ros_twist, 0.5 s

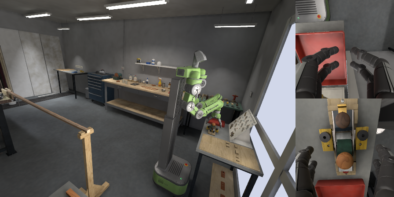R 336 132 70, 0 0 -100, -100 2 0, 126, tips 18 -74 147, 18 74 147, -18 74 146, -18 -74 146. L 317 429 72, 1 0 -100, 8 100 0, 26, tips 18 21 146, 18 -21 147, -18 -21 147, -18 21 147. Base. Camera 278 -1432 766, -44 84 -32, 87 49 8

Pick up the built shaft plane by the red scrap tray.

right_twist: {linear: {x: 0.000, y: -0.005, z: 0.000}, angular: {x: 0.00, y: 0.00, z: 0.02}}
right_gripper: {position: 0.126}
right_thumb: {thumb_x: 0.000, thumb_y: 0.000, thumb_z: 0.000}
right_index: {index_x: 0.000, index_y: 0.000, index_z: 0.000}
right_middle: {middle_x: 0.000, middle_y: 0.000, middle_z: 0.000}
right_ring: {ring_x: 0.000, ring_y: 0.000, ring_z: 0.000}
left_twist: {linear: {x: -0.010, y: -0.003, z: -0.005}, angular: {x: 0.00, y: 0.01, z: 0.04}}
left_gripper: {position: 0.026}
left_thumb: {thumb_x: 0.000, thumb_y: 0.000, thumb_z: 0.000}
left_index: {index_x: 0.000, index_y: 0.000, index_z: 0.000}
left_middle: {middle_x: 0.000, middle_y: 0.000, middle_z: 0.000}
left_ring: {ring_x: 0.000, ring_y: 0.000, ring_z: 0.000}
cmd_vel: {linear: {x: 0.000, y: 0.000}, angular: {z: 0.000}}
